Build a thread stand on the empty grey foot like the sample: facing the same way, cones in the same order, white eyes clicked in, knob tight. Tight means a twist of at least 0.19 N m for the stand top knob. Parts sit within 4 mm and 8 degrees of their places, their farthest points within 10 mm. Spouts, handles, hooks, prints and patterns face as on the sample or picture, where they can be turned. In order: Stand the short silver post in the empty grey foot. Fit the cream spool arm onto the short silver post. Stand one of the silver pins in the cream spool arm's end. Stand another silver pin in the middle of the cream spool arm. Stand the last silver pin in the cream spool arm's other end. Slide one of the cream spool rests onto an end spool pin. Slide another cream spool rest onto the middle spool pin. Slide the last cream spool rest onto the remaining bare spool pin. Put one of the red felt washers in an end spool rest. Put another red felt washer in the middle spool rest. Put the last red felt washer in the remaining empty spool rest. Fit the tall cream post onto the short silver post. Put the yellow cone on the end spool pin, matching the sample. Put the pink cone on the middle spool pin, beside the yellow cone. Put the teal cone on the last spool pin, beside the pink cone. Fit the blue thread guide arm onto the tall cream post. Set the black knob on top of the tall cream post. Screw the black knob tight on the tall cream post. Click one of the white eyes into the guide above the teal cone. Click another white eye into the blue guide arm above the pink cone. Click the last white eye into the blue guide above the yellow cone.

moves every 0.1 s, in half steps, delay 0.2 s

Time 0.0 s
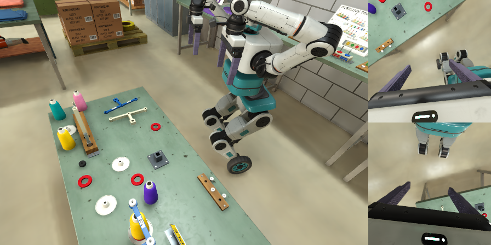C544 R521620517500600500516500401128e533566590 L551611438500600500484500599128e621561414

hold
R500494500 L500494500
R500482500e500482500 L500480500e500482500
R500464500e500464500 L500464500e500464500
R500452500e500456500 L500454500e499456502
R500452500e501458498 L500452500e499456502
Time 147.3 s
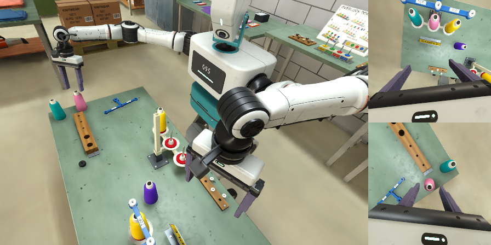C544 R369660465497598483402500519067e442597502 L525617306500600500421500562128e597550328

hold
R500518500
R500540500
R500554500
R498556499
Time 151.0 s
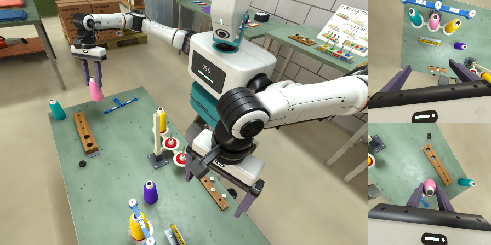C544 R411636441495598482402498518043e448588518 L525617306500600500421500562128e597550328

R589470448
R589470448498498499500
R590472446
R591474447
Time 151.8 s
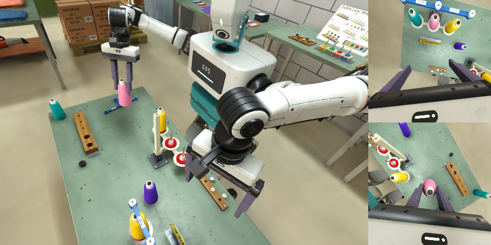C544 R451623418494598481401498516043e446576502 L525616306500600500421500562128e597550328

R592484445498498499500
R592488445
R591494447
R591502447498498499500e523466423
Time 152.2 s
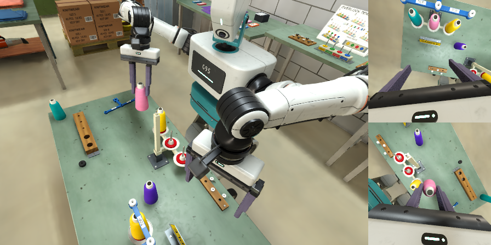C544 R471620407495598480401498515043e447568486 L525617306500600500421500562128e597550328

R589514448
R578534454
R563552463
R537552479498498499500
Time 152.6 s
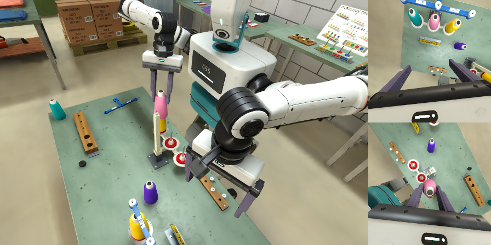C544 R491622396495598480401497514043e453563469 L525617306500600500421500562128e597550328

R515540491
R503520499
hold
hold
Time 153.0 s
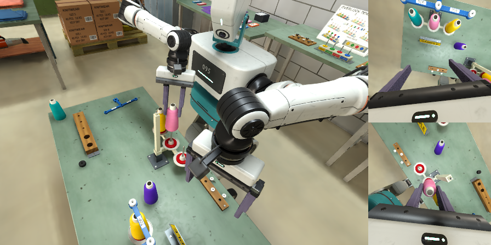C544 R498632392495598479401498514043e453565463 L525617306500600500421500562128e597550328

R500500500
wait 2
R499504502499500502500
R499510502
R500514500
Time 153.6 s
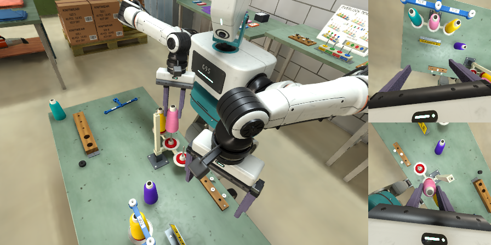C544 R498632392495598479401498514043e453565463 L525617306500600500421500562128e597550328

R500518500
R501526498
R499536497
R498552499
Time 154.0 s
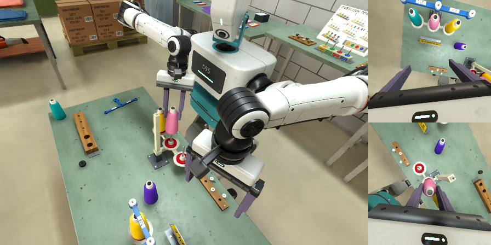C544 R498636392494598479401497514043e453567463 L525617306500600500421500562128e597550328

R498562499
R498558499
R498546499
R498532499e500506494
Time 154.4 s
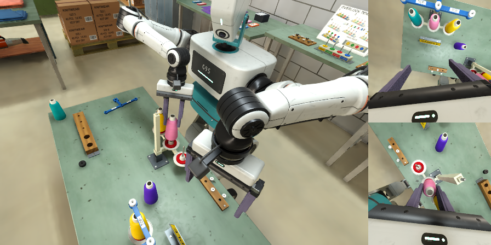C544 R497647391494598479401497514043e451572460 L525617306500600500421500562128e597550328

R501520498500500500514e502502494
R501510498
hold
R500504500
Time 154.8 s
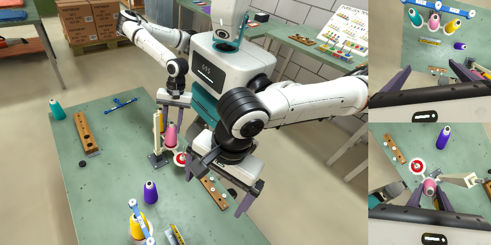C544 R497653391494598479401497514043e451573459 L525617306500600500421500562128e597550328

hold
hold
hold
hold
R500480500
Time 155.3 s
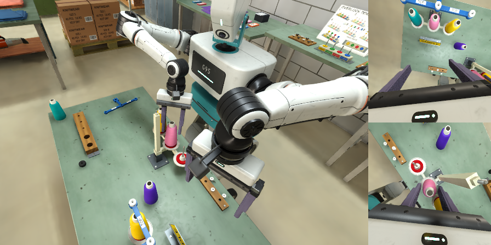C544 R497654391494598479401497514057e451574459 L525617306500600500421500562128e597550328

R500460500
R497440501500502500500
R490430504497506501500
R465426511496510500500
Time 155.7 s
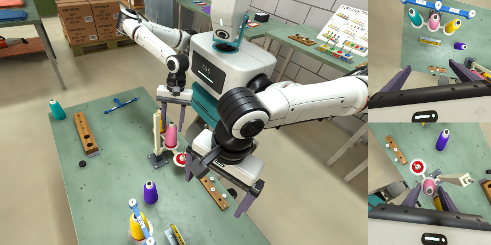C544 R497644391494598479401497515057e451570461 L525617306500600500421500562128e597550328

R440430520496512500500
R419448529496512500500
R408468533496512500500
R401484534495514502500
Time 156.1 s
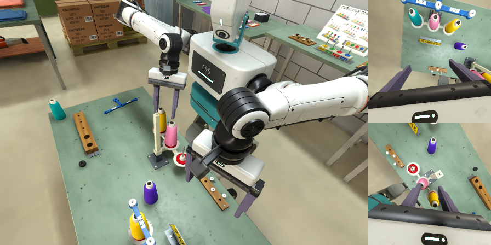C544 R485631395492597476403498522057e449567474 L525617306500600500421500562128e597550328

R398494536495514502500
R400502536495514502500e493520573
R400504536497514503510
R398506536497514503500
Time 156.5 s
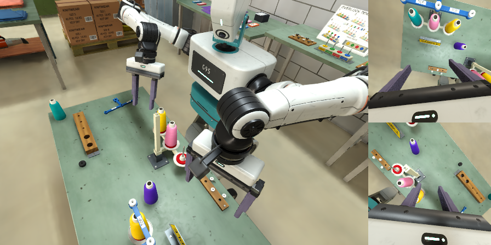C544 R463630403489596473405498532057e446572492 L525617306500600500421500562128e597550328

R400510536495514502500
R400514536495514502500
R400516536495512502500
R400516536496512505500
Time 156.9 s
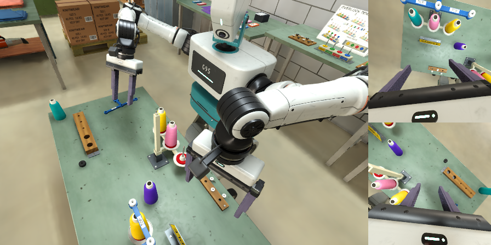C544 R441632411485594471409499542067e446579505 L525617306500600500421500562128e597550328

R400518536496514505500
R401520534495514502500
R400520536495514502500e505514524
R402520537496514505500
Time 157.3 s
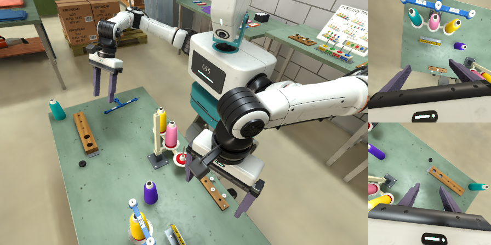C544 R419636418481593469414499551067e446585512 L525617306500600500421500562128e597550328

R401518534496514505500
R401520534496514505500
R400522536496514505500
R402522537496514505500
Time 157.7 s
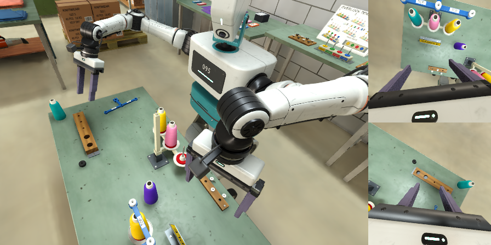C544 R397640426476592468420499559067e446588515 L525617306500600500421500562128e597550328

R403522535494514504500
R403524535496514505500
R401526534496514505500
R402528533495514507500
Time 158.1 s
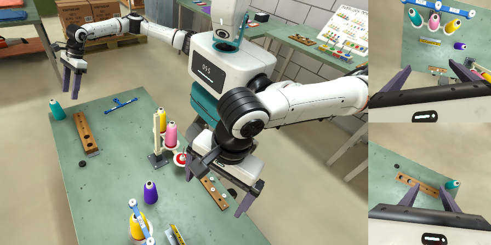C544 R375645434470590468426500567067e445592512 L525617306500600500421500562128e597550328

R404532533495514507500
R409536531496512505500
R419538529496512505500
R445536518498510506500
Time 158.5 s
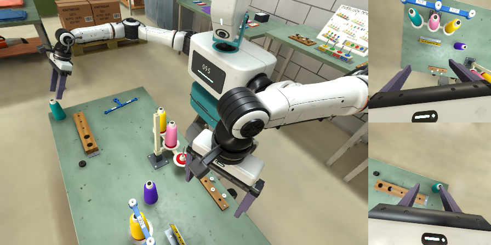C544 R352654443464588468434501575067e442596503 L525617306500600500421500562128e597550328

R471530507498506504500
R489516500
hold
hold
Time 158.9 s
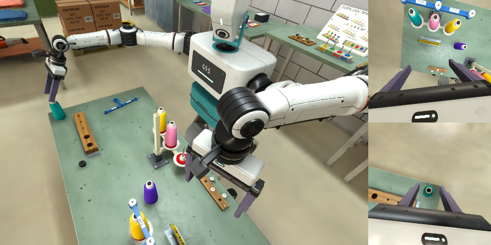C544 R346659445462587468437500577067e441600497 L525617306500600500421500562128e597550328

hold
hold
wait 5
R498520499
R498542499
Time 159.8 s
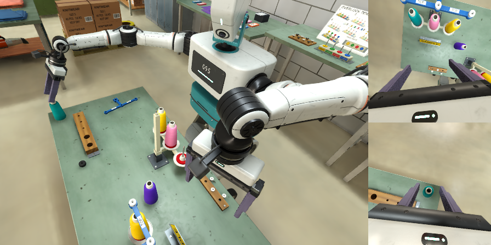C544 R346659444461587468437500577067e441600497 L525617306500600500421500562128e597550328

R500558500
R500558500
R500548500
R500532500
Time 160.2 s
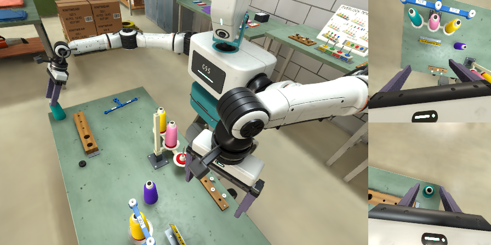C544 R346668444461587468437500577067e441605496 L525617306500600500421500562128e597550328

R500516500
hold
hold
R501500498500500500460
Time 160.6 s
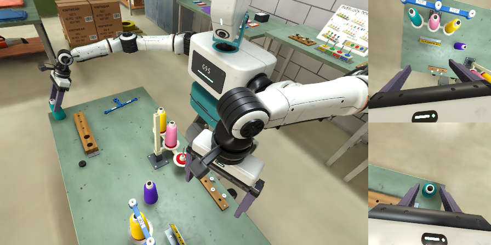C544 R346674444461587468437500577067e441607495 L525617306500600500421500562128e597550328

R500500500500500500460
R500500500500500500460
hold
R500500500500500500460
R500500500500500500490
